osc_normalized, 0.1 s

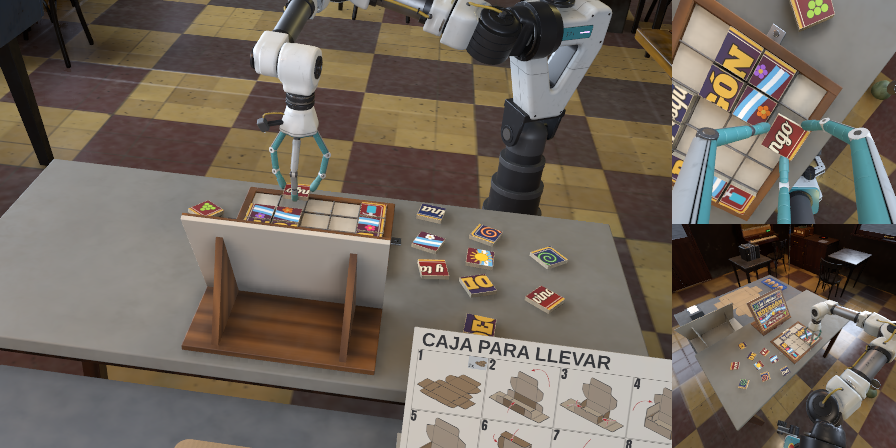R 112 -708 44, 0 0 -100, -87 49 0, 55, tips 0 -30 199, 31 18 199, -31 18 199. Base. Camera 1506 -1296 936, -75 37 -54, 41 91 6

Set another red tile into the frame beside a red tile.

[0.000, -0.002, -0.002, 0.000, 0.000, 0.000, 0.54, 0.000, 0.000, 0.000, 0.000, 0.000, 0.000, 0.000, 0.000, 0.000, 0.000, 0.000, 0.000]
